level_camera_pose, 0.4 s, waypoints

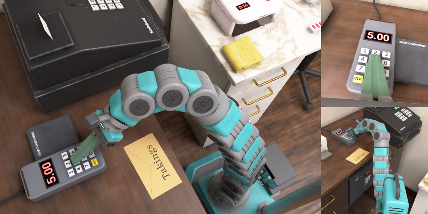R -182 754 246, -65 64 -40, -53 0 85, 0. Camera 1713, 3 89 46, 100 -4 0
R455688311435564460447500585000

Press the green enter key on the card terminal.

R459685320435564460447500585000
